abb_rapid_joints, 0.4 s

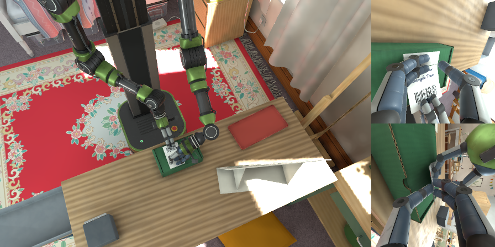R joints -39 -7 90 -18 -64 45, 512 -18 957, 91 -1 -41, 41 0 91, 0, tips 0 -6 144, 12 5 145, -12 5 146. L joints -8 24 46 79 -75 68, 595 -29 947, 9 -57 -82, -1 -82 57, 16, tips 0 19 146, 12 -15 146, -12 -14 145. Torso joints 815. Base. Camera 961 -149 2198, -38 18 -91, 40 92 1
T_ROB_R: MoveAbsJ [-38.7,-6.9,90.2,-18.1,-64.0,44.7], vmax, fine, tool0;
T_ROB_R: g_MoveTo 0.0;
T_ROB_R: Set_thumb [0.0,-6.1,143.7];
T_ROB_R: Set_index [11.5,5.4,145.5];
T_ROB_R: Set_middle [-11.5,5.2,145.8];
T_ROB_L: MoveAbsJ [-7.5,24.4,45.8,79.1,-74.7,68.4], vmax, fine, tool0;
T_ROB_L: g_MoveTo 16.2;
T_ROB_L: Set_thumb [0.0,18.6,145.6];
T_ROB_L: Set_index [11.5,-15.3,145.7];
T_ROB_L: Set_middle [-11.5,-14.1,145.1];
Set_torso [815.2];
Set_base [0.0,0.0,0.0];

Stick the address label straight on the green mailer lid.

T_ROB_R: MoveAbsJ [-38.7,-6.9,90.3,-18.0,-64.0,44.6], vmax, fine, tool0;
T_ROB_R: Set_thumb [0.0,-1.6,141.2];
T_ROB_R: Set_index [11.5,0.4,143.5];
T_ROB_R: Set_middle [-11.5,0.2,143.8];
T_ROB_L: MoveAbsJ [-7.6,24.6,44.7,79.4,-74.5,67.5], vmax, fine, tool0;
T_ROB_L: g_MoveTo 24.0;
T_ROB_L: Set_thumb [0.0,18.9,145.7];
T_ROB_L: Set_index [11.5,-20.8,147.6];
T_ROB_L: Set_middle [-11.5,-23.7,148.7];
Set_base [-0.2,-0.1,0.0];
